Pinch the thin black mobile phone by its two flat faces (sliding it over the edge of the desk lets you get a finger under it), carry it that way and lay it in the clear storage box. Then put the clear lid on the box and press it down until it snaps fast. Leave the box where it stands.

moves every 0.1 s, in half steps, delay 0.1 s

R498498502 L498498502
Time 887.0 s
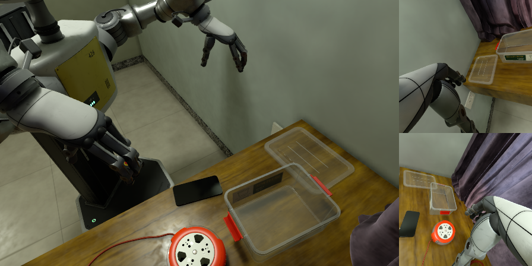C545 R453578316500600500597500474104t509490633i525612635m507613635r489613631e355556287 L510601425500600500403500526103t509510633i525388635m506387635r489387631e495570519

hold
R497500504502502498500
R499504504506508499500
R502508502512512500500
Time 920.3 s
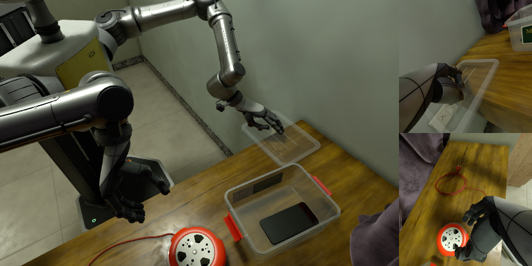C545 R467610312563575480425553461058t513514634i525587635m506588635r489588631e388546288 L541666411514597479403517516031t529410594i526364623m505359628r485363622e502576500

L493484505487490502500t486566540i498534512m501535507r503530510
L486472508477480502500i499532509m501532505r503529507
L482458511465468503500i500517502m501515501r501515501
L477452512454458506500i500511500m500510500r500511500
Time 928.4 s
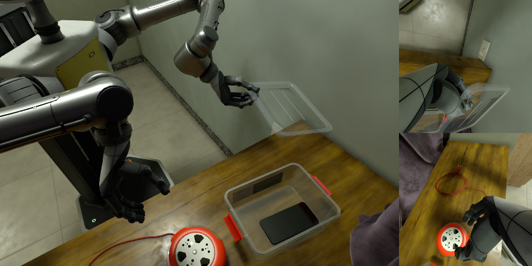C545 R467610312563575480425553461058t513514634i525587635m506588635r489588631e388547288 L536618406596508473507400495000t517459634i524443635m507444635r488446630e501569496

L520500439502544500500t501468485
L520498439502546500500t501468484
L522500439502546500500t500468485i498516493
L522502437504544501500t500468485
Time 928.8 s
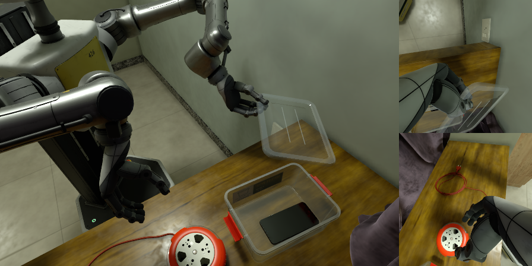C545 R467610312563575480425553461058t513514634i525587635m506588635r489588631e388546288 L540618391583509444505401491000t517459634i523443635m507444635r489447630e501570496

L522502437504544501500t500468485
L522500437502546500500t500468485i500517492
L524500437502546500500t500468485
L524500435502544500500t500468485i498515493
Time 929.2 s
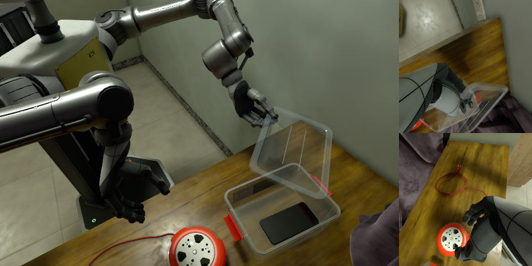C545 R467610312563575480425553461058t513514634i525587635m506588635r489588631e388546288 L544619376561512422502401486000t517460634i527444635m507444635r489446630e502575492

L524498435500544500500t500466484i495505498m499509496
L524500435500544500500t501466483i495504498r500506497
L524502435502544500500t501466484i496510496
L522506439502544500500t500468485i496514494m499510495
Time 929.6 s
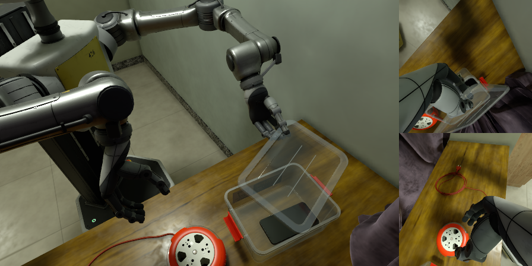C545 R467610312563575480425553461058t513514634i525587635m506588635r489588631e388546288 L549619361533515407498401484000t517458634i526442635m507444635r489446630e503586481

L520512447500544500500t500469485i496516493
L515520466500538500500t500469485i497517492
L507526487500530498500t500469485
L500522498498518498500t500469485m498510495
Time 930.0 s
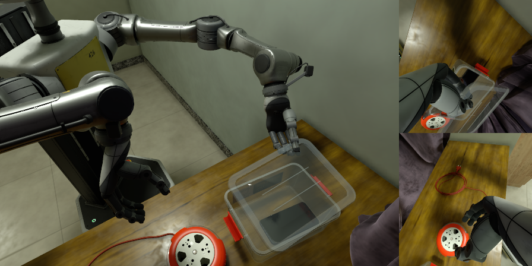C545 R467610312563575480425553461058t513514634i525587635m506588635r489588631e388546288 L552622351503517402494402483000t517459634i524442635m508444635r489446629e502595468

L497510504498508500500t500469485i497515493
L497500504t500469485
Lt500469485
Lt500469485i498516492m499509495r500503499
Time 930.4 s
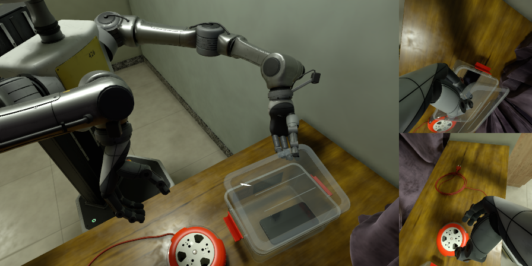C545 R467610313563575480425553461058t513514634i525587635m506588635r489588631e388546288 L552625351497517401493402484000t517458634i524442635m506444635r489447629e501597467

L499506504498498502500t500469485i498517492
L499520506497496506500t500469485i498516493
L497528506497498507500t500469485i497515494r500504498
L495528503497498506500t499469485
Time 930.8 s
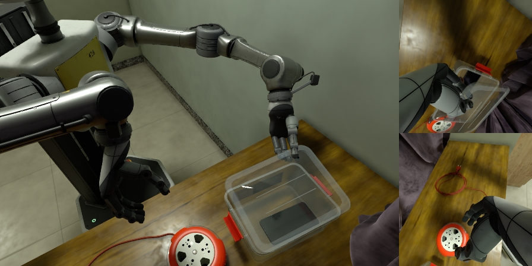C545 R467610312563575480425553461058t513514634i525587635m506588635r489588631e388546288 L552628351499516401495401485000t517459634i525442635m505444635r489446630e501600468

L497524504t499469485i497515493
L497520504t499469485i498516492
L497518504t499469485
L497518504t499469485i497514494
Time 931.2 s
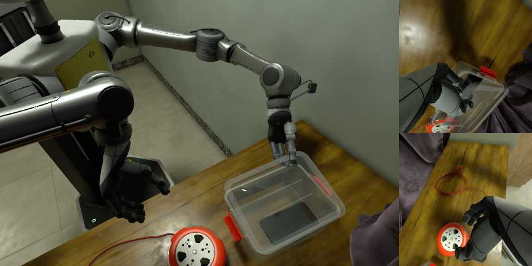C545 R467610312563575480425553461058t513514634i525587635m506588635r489588631e388546288 L552632351499515401497401485000t517459634i525443635m505444635r489447630e501603468

L499512504t499468484i496511495m500508496
L499504504t499468484
Lt499468485i496513494
Lt499469485i496514494
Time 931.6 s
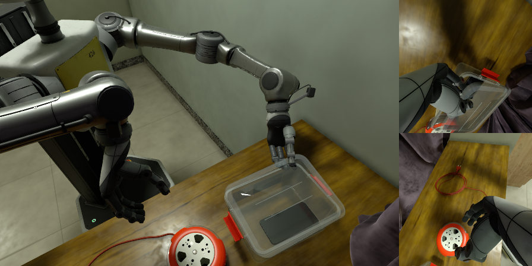C545 R467610312563575480425553461058t513514634i525587635m506588635r489588631e388546288 L552636351499515401497401486000t517459633i526442635m505444635r489446630e501605468

L498498502t499469485
Lt499469485
L498498502498502500500t499469485
Lt499469485i497515493
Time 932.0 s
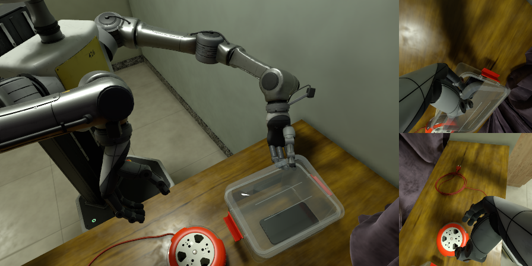C545 R467610312563575480425553461058t513514634i525587635m506588635r489588631e388546288 L552636351498514401497401486000t517458633i525442635m505444635r489446630e501605468

L497498504500502500500t499469485
L497496504500502500500t499469485
L498496502t499469485i495513495
L498498502t499469485i495512495
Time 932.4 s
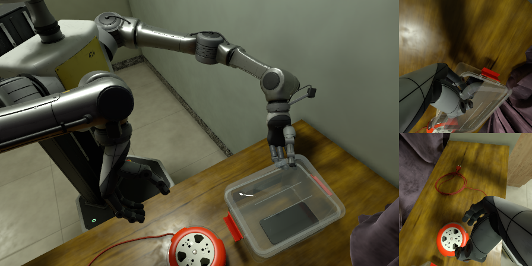C545 R467610312563575480425553461058t513514634i525587635m506588635r489588631e388546288 L551636351497514401497401486000t517459634i527443635m505444635r489446630e501605468

Lt499469485i495513494
Lt498469485i497516493
Rt501503500i500496500m500497500r500497500 L498494502508500501500t499484494i499508497m500504498r500502499
Rt501507500i500493500m500493500r500493500 L496488497524500501500t500501500i501500500m500500501r500499500
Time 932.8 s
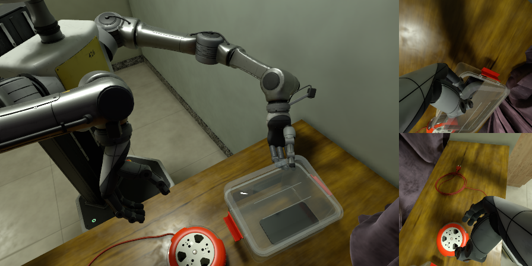C545 R467610313563575480425553461057t513514634i525587635m506587635r489588631e388546288 L552636351497516401497401484000t517459634i526442635m505444635r489446630e501604467

Rt502510500i500490500m500490500r500490500 L497482495538500501500i499499500m500499500
Rt501504500i500495500m500495500r500495500 L497482495545500500500i500499500r500499500
Rt500503500i500496500m500495500r500495500 L498486498547498501500t500500499i500499500m500499500r500499500
Rt500502500i500498500r500498500 L498490502545498500500i500499500m500498500
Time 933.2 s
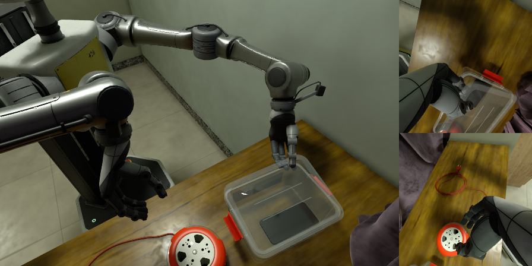C545 R467610312563575480425553461041t514522634i525578635m506579635r489579631e388546288 L552634350497545411498411455003t517461634i525440635m505443635r489443631e497590451

L497494507538498501500t499504500i500494500m500494500r500495500
Rt500502500i500498500 L497500514531500500500t499508500i500490499m500490499r500487501
Rt500509499i499494499m500497499 L496504520523500498500t498512500i500486499m501487500r500487500
Rt500501500i500501500m500501500 L494506523516498499500t498512500i499486499m501487500r500485500
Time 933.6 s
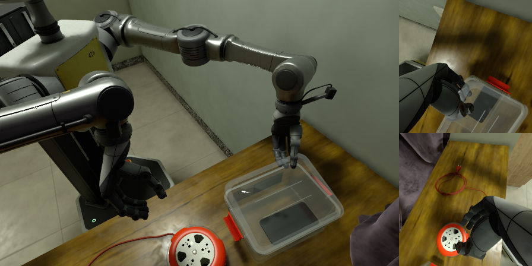C545 R467610312563575480425553461034t514525634i525575635m506576635r489578631e388546288 L552635352497564423498423436020t515469633i525431635m505433635r489432631e487586432

Ri500502500m500501500 L493506527i500492501m501490501
L493504525t500503501m500495500r500494500
L495504526i500501501m500498500
L494508519
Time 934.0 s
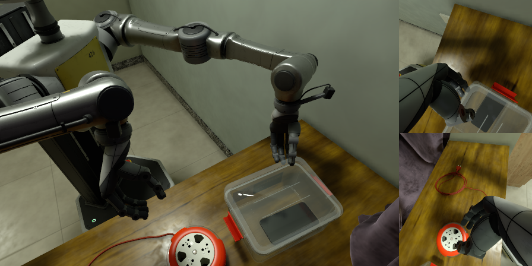C545 R467610313563575480425553460036t514525634i525577635m506577635r489578631e388546288 L552637357498567425498425433037t514476634i525422636m506424635r489423631e491585439

R506500503502502500500 L495510515t500499500
R523502506504504501500 L496512509
R549504511508510501500 L497516507i500498500
R578508517512516502500 L497520506
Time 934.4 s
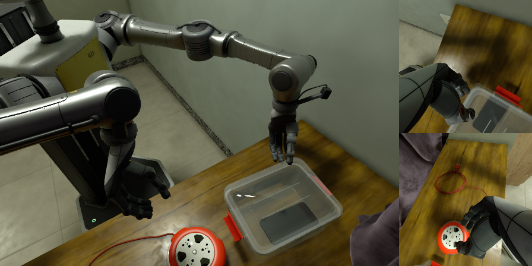C545 R472611313562576481423554465036t514525634i525577635m506577635r489578631e394546289 L552639359499567425498425433033t514475634i524429634m506423635r489423631e493586442

R598514521515520505500e602496532 L497520507i501492501
R610516523517522505500e607502539 L496518511i501488503
R614514522518522503500e608512543 L496512520i502484504
R614514522518522503500 L497502524i501487503
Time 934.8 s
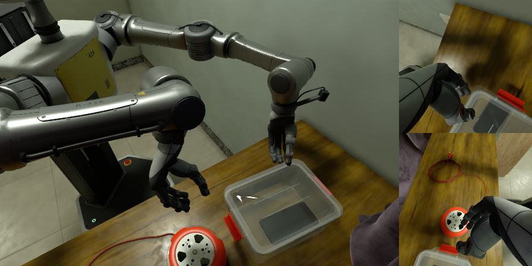C545 R495615317555581481417553485036t514525634i525577635m506577635r489578631e416546297 L552643361498567426498426433036t514475634i525422636m506423635r489423631e495588446

R612512523518522501500 L496484530i500500499
R611512525518522501500 L495480538i499504499
R611514525518522501500 L489476549
R614516524516522501500 L476468561i500502500
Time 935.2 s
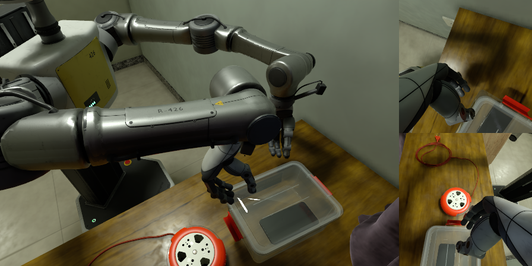C545 R519618322549585483414551507036t514525634i525577635m506577635r489578631e438554308 L551639368499567425498425433036t514475634i525423635m506423635r489423631e499585457

R602522521514520501500 L458458569
R584530518512516500500 L442450570502502502500
R563538514508512500500 L432444571
R549548509504508499500 L430444568
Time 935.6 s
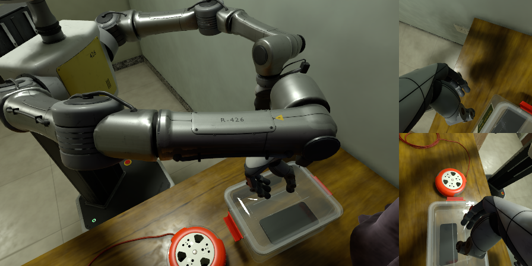C545 R538625325545588486415547523036t514525634i525577635m506577635r489577631e455566322 L541630382499567426498426433035t514475634i525423635m506423635r489423631e503577479

R537548509502504498500 L435448565
R529540508502502498500 L442454558
R516526503500502498500 L453464546
R504510503 L468474529
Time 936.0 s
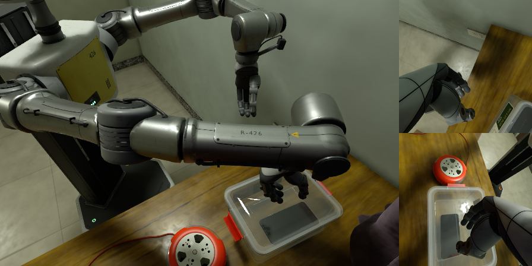C545 R545634326544589486415546526036t514525634i525577635m506577635r489577631e462575330 L529621395499567426498426433035t514475634i525423635m506423635r489423631e501571495

L481484515
R496498499500500498500
hold
hold
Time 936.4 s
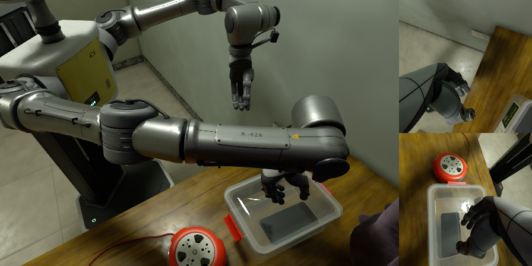C545 R545635326545588486416547526036t514525634i525577635m506577635r489577631e462575330 L527619397498567426498426433035t514475634i525423635m506423635r489423631e501570497

hold
L498498502
hold
R493496503
hold
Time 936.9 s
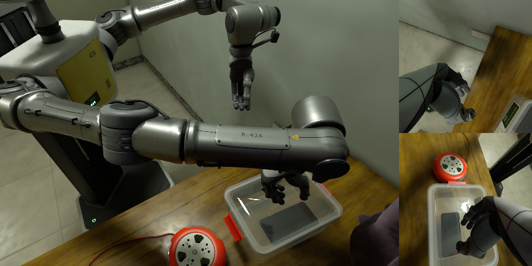C545 R545634326545588486416547526036t514525634i525577635m506577635r489577631e462575330 L527619397497567426498426433035t514475634i525423635m506423635r489423631e501570497

hold
hold
R503502496
R506504489
